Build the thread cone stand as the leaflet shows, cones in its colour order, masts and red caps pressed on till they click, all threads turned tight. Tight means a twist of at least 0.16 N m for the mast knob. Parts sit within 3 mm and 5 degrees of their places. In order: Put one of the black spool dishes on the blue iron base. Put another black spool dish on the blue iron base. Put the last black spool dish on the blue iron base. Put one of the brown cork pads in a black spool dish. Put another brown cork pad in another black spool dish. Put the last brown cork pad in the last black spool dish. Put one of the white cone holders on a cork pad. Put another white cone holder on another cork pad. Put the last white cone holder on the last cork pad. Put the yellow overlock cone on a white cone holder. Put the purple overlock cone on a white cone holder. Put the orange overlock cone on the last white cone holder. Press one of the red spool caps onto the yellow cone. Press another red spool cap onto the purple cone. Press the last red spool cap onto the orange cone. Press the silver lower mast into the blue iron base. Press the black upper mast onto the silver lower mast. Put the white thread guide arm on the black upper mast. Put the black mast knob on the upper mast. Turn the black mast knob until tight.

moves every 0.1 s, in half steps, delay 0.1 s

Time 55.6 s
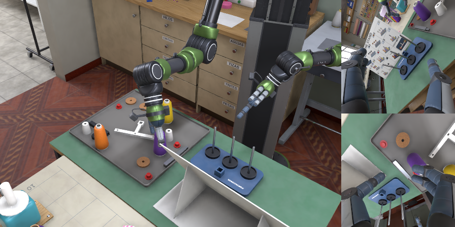C540 R479711470503600502484499599049t500467636i512533638m488533637e526667555 L568701501433529432486586549126t500575645i512426647m488426647e688668564

R453616509t500495499i500503498m500503499
R480630504
R498612502i500504499
R502582502t500498500m500502500
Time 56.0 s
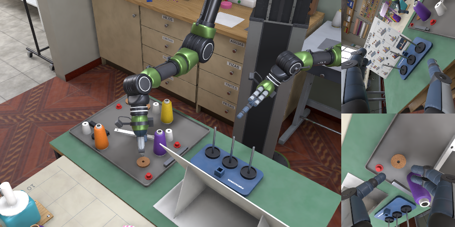C540 R472728471501600500491500600054t500464635i512535637m488535637e524667556 L568701501433529432486586549126t500575645i512426647m488426647e688668564

R504544500
hold
hold
R502500502
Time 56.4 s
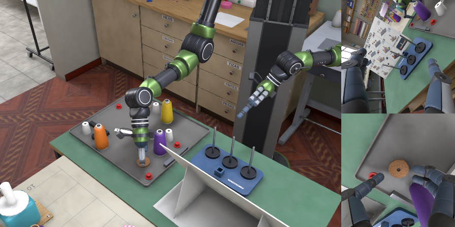C540 R472736471500600500491500600057t500463635i512536636m488536637e524667556 L568701501433529432486586549126t500575645i512426647m488426647e688668564

hold
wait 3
R504498502 L502498504
hold
hold
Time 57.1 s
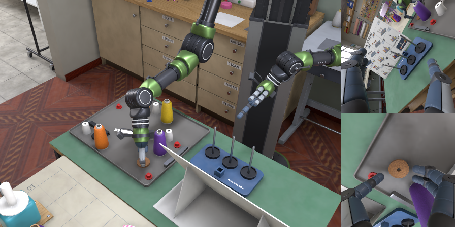C540 R473736471500600500491500600057t500463635i512536636m488536637e524667556 L568701501433529432486586549126t500575645i512426647m488426647e688668564

R502498500 L502500502
hold
R500498500
hold
R500500502
R500506502 L502498502
R498514502500502500500
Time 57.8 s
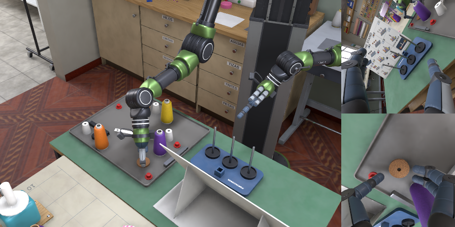C540 R473736471500600500491500600057t500463635i512536636m488536637e524667556 L568701501433529432486586549126t500575645i512426647m488426647e688668564

R498522502
R498524502
R500520502
R500514502
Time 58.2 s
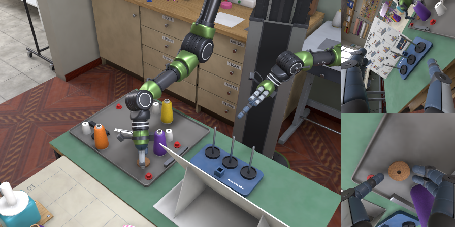C540 R472740471500600500492500600057t500463635i512536636m488536637e523667555 L569701501433529432486586549126t500575645i512426647m488426647e688668564

hold
R502502502
hold
hold
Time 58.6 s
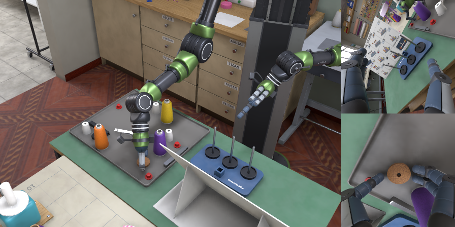C540 R472741471500600500492500600056t500463635i512536636m488536637e523666555 L569701501433529432486586549126t500575645i512426647m488426647e688668564

R502500500t500508494i500492494m500492494
R502502500t500512494i500488494m500488494
R502504500t500511495i500489495m500489495
R500504502t500508498i500491498m500492498
R500504502t500506500
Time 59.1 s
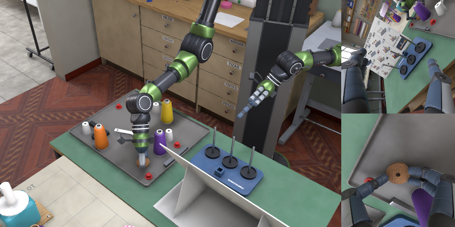C540 R472742471500600500492500600035t500474630i512526631m488526631e523666554 L569701501433529432486586549126t500575645i512426647m488426647e688668564

Rt500502499i500498499m500498499
Rt500504498i500496498m500496498
Rt500506496m500495497
Rt500505498
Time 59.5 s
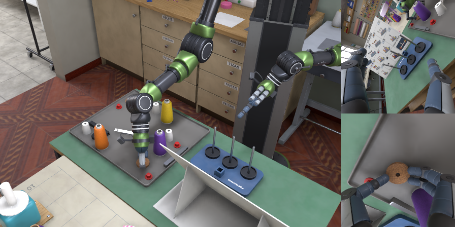C540 R472742471500600500492500600035t500474629i512526631m488526631e523666554 L569701501433529432486586549126t500575645i512426647m488426647e688668564

Ri500495498
R500496502
R500488502
R500476502
R502464502
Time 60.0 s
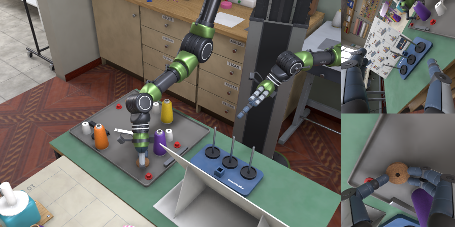C540 R472740471500600500492500600035t500474629i512526631m488526631e523667555 L568701501433529432486586549126t500575645i512426647m488426647e688668564

R502446502
R502430502
R502416502
R502408502
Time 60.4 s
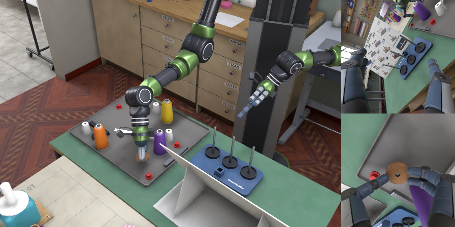C540 R472729471500600500492500600035t500474629i512526630m488526630e525667556 L569701501433528432486586549126t500575645i512426647m488426647e688668564

R502406502
R506408503500498500500
R529418507500492500500
R558428512500484500500
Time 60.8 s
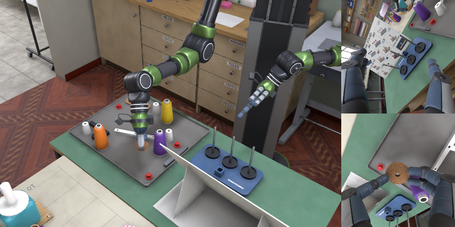C540 R473716471500600499490501600035t500474629i512526630m488526630e525668557 L568701501433529432486586549126t500575645i512426647m488426647e688668564

R599444517502474500500
R627454522502466500500
R648462526502460500500
R656464527500458500500
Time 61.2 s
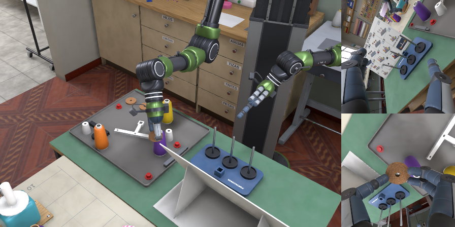C540 R491708474499600500474500597035t500474629i512526630m488526630e533671562 L569701501433529432486586549126t500575645i512426647m488426647e688668564

R658466527500456498500
R658466527500456498500
R656466529500456498500
R654470527502458498500
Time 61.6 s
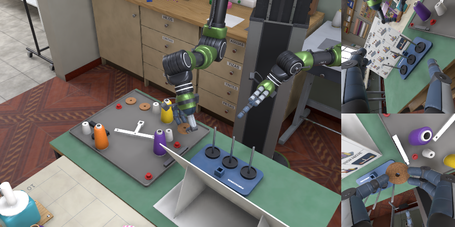C540 R520702479499600499449500586035t500474629i512526630m488526630e541674569 L569701501433529432486586549126t500575645i512426647m488426647e688668564

R638484525502464498500
R613500520502470498500
R574516514500480498500
R541522507500488498500
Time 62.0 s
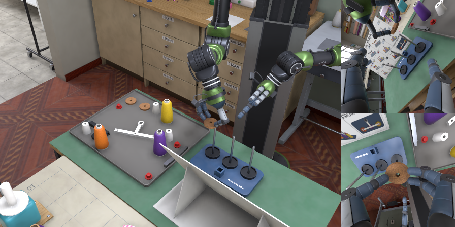C540 R537702481499600500436500576035t500474629i512526630m488526630e546675573 L569701501433528432486586549126t500575645i512426647m488426647e688668564

R517518504
hold
hold
hold
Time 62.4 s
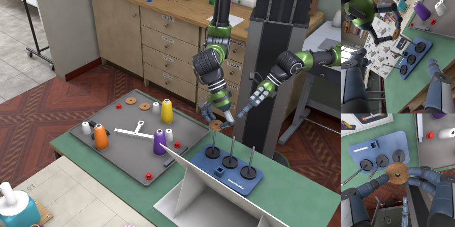C540 R539704481500600500435500576035t500474629i512526630m488526630e546675574 L569701501433529432486586549126t500575645i512426647m488426647e688668564

hold
R500500504t500506497i500496499m500496499
R499502506
R499506508
R497512508
R499522506
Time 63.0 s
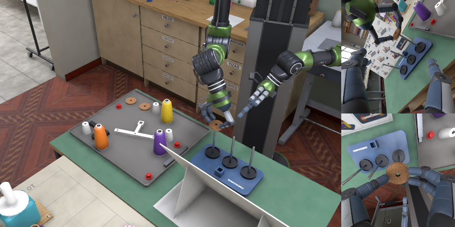C540 R538705482500600500435500576035t500474629i512526631m488526631e546675575 L569701501433529432486586549126t500575645i512426647m488426647e688668564

R498532504
R500544502502500498500
R500550502508500495500
R500554500517500488500
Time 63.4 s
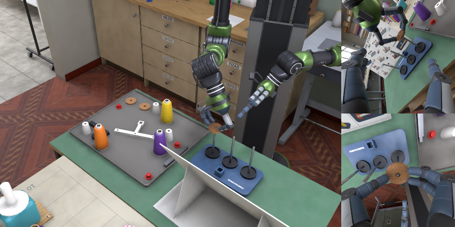C540 R538711482501600502435500576035t500474629i512526631m488526631e547675576 L569701501433529432486586549126t500575645i512426647m488426647e688668564

R498554498526500481500
R498554498534500476500
R498554498535500474500
R498558500534500476500
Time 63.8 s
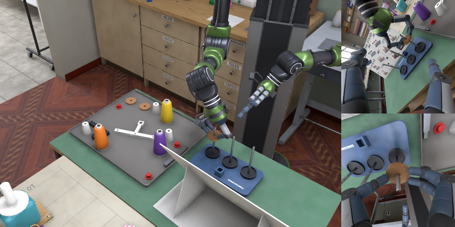C540 R538719482511598515434496575035t500474629i512526631m488526631e544674568 L569701501433529432486586549126t500575645i512426647m488426647e688668564

R498562500528500481500
R498568502517500488500
R500570502507500493500
R500558502
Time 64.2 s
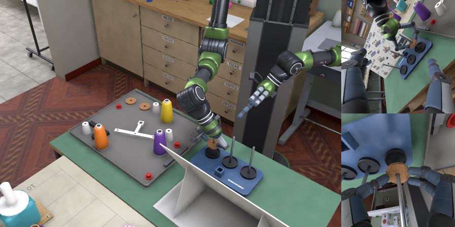C540 R538731482522593530434492574035t500474629i512526631m488526631e541672561 L569701501433529432486586549126t500575645i512426647m488426647e688668564

R500542504
R500522502
hold
hold
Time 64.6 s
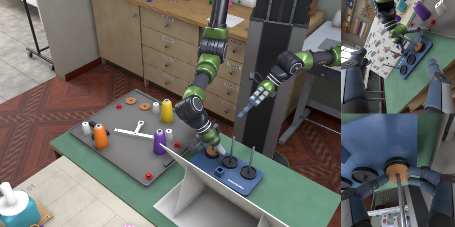C540 R538736482522593530434492574035t500474629i512526631m488526631e541672560 L569701501433529432486586549126t500575645i512426647m488426647e688668564

hold
hold
R500498502500498500500t500503499i500498499m500498499
R500498502500496500500t500501500i500499500m500499500
R500496502t500498500i500502500m500502500
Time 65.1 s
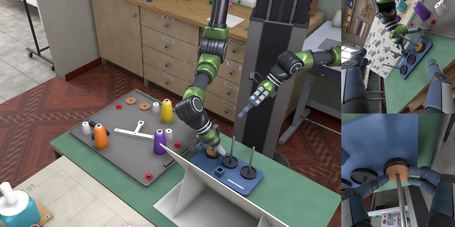C540 R538736482522593530433492573035t500474629i512526631m488526631e541672560 L569701501433529432486586549126t500575645i512426647m488426647e688668564

R500494502t500497500i500503500m500503500
R498482496500498500500t500495500i500505500m500506500
R493464491t500491507i500509506m500510506
R486438479t500492507i500508506
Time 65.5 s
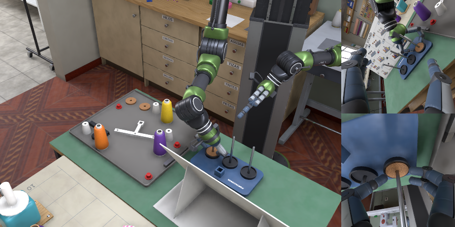C540 R537733481522593530432492573050t500466632i512533634m488534634e540671559 L569701501433528432486586549126t500575645i512426647m488426647e688668564

R479416476t500494505
R472406481500502502500
R461408496498504502500
R442428535494506505500
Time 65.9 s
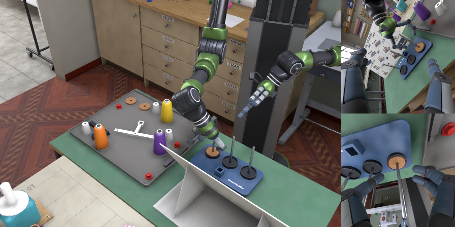C540 R533720478521593530432492573057t500463635i512537637m488537637e538670556 L569701501433529432486586549126t500575645i512426647m488426647e688668564

R422452573493510507500
R408474609491512511500
R399484626489514513500
R396488632487516513500
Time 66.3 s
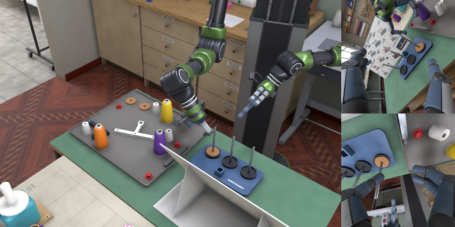C540 R517714495517596522439493579057t500463635i512537637m488537637e539674568 L569701501432528432486586549126t500575645i512426647m488426647e688668564

R394490633487516513500
R394490633489516513500
R394492635489514513500
R394492635489514513500
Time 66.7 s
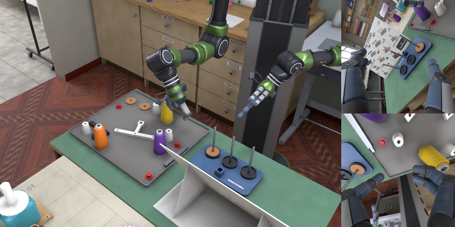C540 R502712514513598515446495584057t500463635i512537637m488537637e544676581 L569701501433529432486586549126t500575645i512426647m488426647e688668564

R394492635487514513500
R394492635487516513500
R392492635489516513500
R392494631490516515500
